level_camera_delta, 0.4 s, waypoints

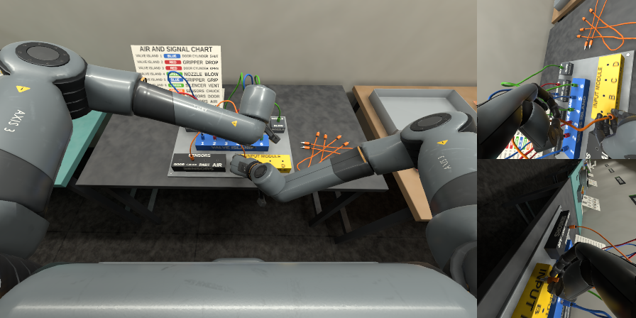R 26 632 376, 24 75 62, -95 6 30, 10, tips 17 32 124, 24 58 126, 6 59 125, -13 56 121. L 18 484 428, -46 88 9, -50 -18 -84, 0, tips 18 -38 108, 24 -52 109, 6 -45 63, -14 -43 56. Base. Head 0 57. Camera 714, 0 84 54, 100 0 0

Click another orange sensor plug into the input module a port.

R500500500500500500490t505539480i498479489m500489494r500497500 L500500500500500500501t500493497i499505497m500500500r500500500 B500500500
